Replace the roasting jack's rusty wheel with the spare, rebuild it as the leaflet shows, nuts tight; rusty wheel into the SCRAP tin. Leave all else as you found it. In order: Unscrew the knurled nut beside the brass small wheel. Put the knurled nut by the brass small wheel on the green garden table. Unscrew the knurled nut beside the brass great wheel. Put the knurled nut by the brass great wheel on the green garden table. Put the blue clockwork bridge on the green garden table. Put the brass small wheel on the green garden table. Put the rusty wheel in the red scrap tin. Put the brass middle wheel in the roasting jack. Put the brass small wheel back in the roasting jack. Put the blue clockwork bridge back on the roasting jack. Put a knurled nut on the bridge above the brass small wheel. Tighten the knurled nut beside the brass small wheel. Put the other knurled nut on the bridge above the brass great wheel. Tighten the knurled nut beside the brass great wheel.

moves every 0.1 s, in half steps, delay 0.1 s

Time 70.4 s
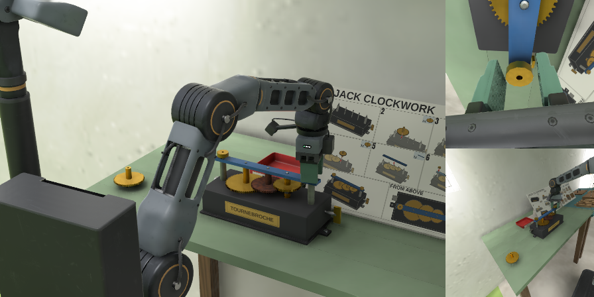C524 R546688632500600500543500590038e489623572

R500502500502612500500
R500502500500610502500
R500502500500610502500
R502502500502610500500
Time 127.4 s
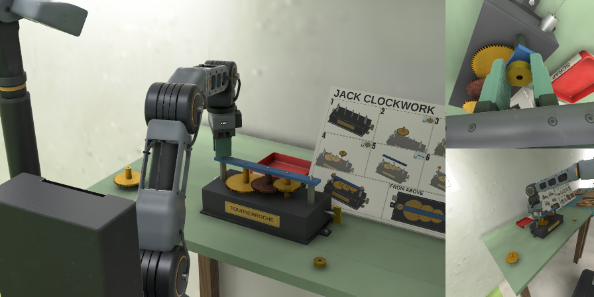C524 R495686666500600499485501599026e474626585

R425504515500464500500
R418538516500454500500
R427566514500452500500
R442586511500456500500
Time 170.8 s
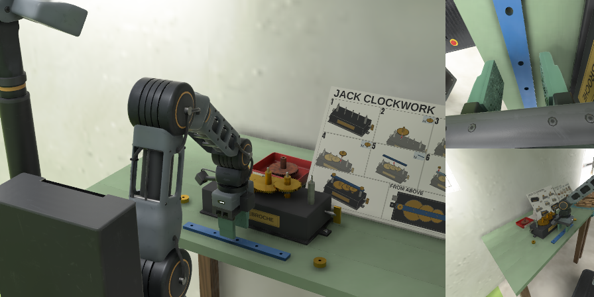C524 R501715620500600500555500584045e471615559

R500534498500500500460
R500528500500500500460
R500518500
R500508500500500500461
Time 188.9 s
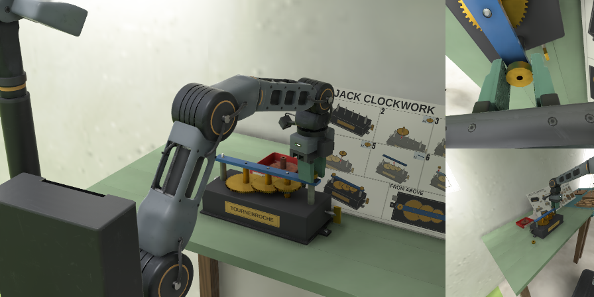C524 R546688632500600500579500561028e489623572

R500502500502612500500
R500502500500612500500
R500502500500610502500
R500502500501610502500
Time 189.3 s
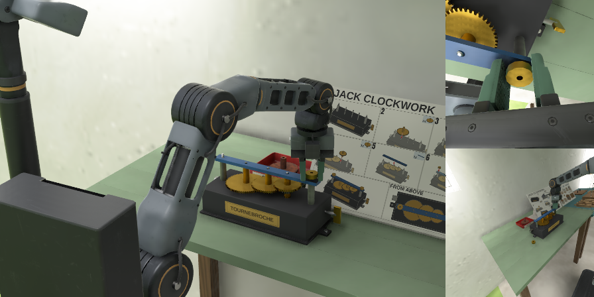C524 R546688632500600500598500481028e489623572

R500502500502610500500
R500502500502610500500
R500502500501610502500
R500502500501612502500
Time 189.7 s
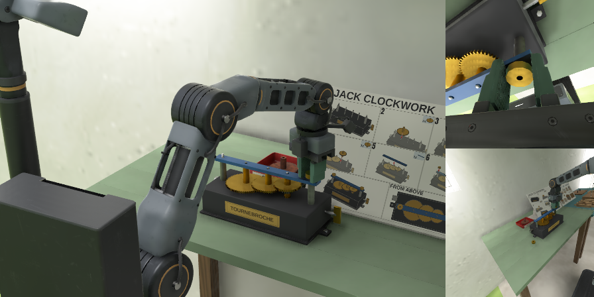C524 R546688632500600500552499415028e489623572

R500502500502612500500
R502502500502610500500
R502502500502610500500
R502502499502610500500
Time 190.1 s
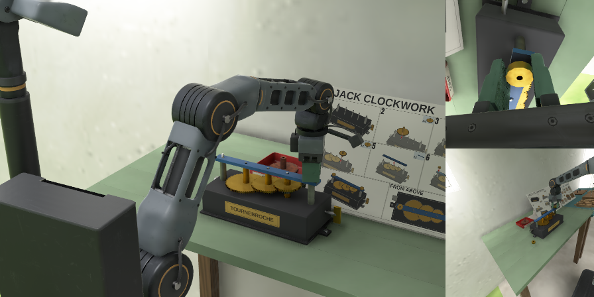C524 R546688632500600499472499404028e490623572

R500502498502610500500
R500502498502612499500
R500502498502612499500
R500502498500610500500
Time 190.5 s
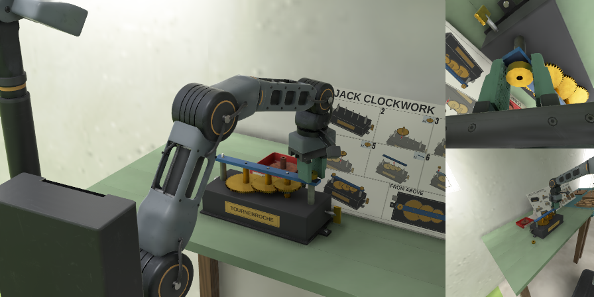C524 R546688632500600500410500457028e490623572

R500502498500604500510
R500502498500572500500
R500502498500532500500
R500502500500492500500
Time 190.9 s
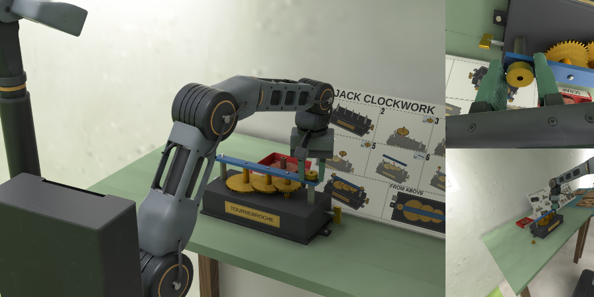C524 R546688632500600500402500519037e490623572

R500502502500460500500
R500502500500428500500
R500500500500402498500
R500500500500392498500
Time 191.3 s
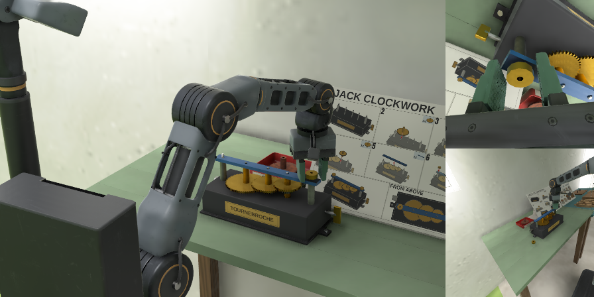C524 R546689632500600500402500480038e490623572

R500502500500390500500
R500504500498390500500
R500502500498390500500
R500502500500390500500
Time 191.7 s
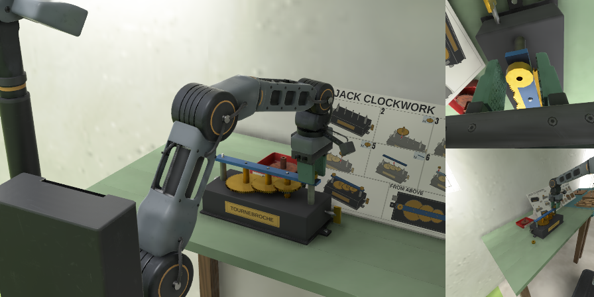C524 R546688632500600500448500414038e489623572

R502502500500390500500
R500502500500390498500
R500502500500388498500
R500502500498388500500
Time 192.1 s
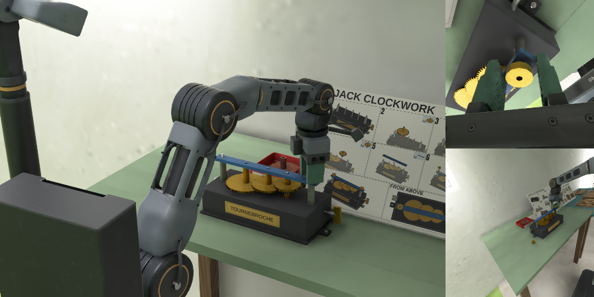C524 R546688632500600501529501404038e489623572

R500502500498390500500
R500502500500390500500
R500500500500390500500
R500502500499390498500
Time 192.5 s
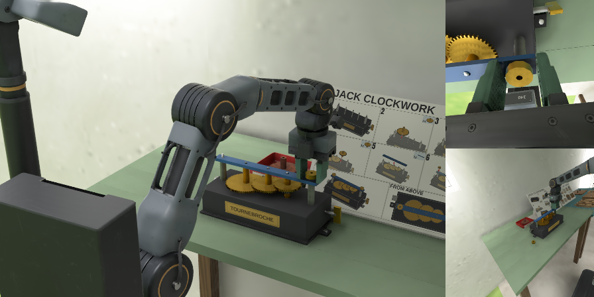C524 R546688632500600500591501458038e489623572

R500502500499390498500
R500502500500390500500
R500502500500390500500
R500502500500390500500
